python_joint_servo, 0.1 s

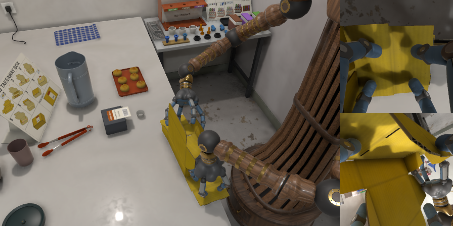R joints 79 47 -106 107 90 -49 -78, 610 -108 837, 25 82 -52, -21 57 79, 156, tips 0 -85 180, 91 -1 179, 0 91 179, -89 1 180. L joints 52 58 -98 103 61 -95 11, 595 205 782, -10 3 -100, -73 67 9, 88, tips 0 45 179, 45 0 179, 5 -63 183, -45 0 179. Torso joints 346. Base. Camera 919 798 1836, -18 -70 -69, -97 25 0
right.servo_j([1.379, 0.825, -1.849, 1.875, 1.572, -0.850, -1.363])
right.gripper.move(0.156)
right.move_thumb(0.000, -0.085, 0.180)
right.move_index(0.091, -0.001, 0.179)
right.move_middle(0.000, 0.091, 0.179)
right.move_ring(-0.089, 0.001, 0.180)
left.servo_j([0.901, 1.011, -1.703, 1.803, 1.057, -1.660, 0.198])
left.gripper.move(0.088)
left.move_thumb(0.000, 0.045, 0.179)
left.move_index(0.045, 0.000, 0.179)
left.move_middle(0.005, -0.063, 0.183)
left.move_ring(-0.045, 0.000, 0.179)
torso.move(0.346)
base.move(0.000, 0.000, 0.000)

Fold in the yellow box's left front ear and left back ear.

right.servo_j([1.380, 0.819, -1.849, 1.867, 1.579, -0.850, -1.381])
right.gripper.move(0.170)
right.move_thumb(0.000, -0.099, 0.178)
right.move_index(0.090, -0.001, 0.180)
right.move_ring(-0.089, 0.006, 0.179)
left.servo_j([0.905, 0.998, -1.715, 1.781, 1.045, -1.645, 0.183])
left.gripper.move(0.075)
left.move_middle(0.002, -0.047, 0.179)
left.move_ring(-0.046, -0.001, 0.179)
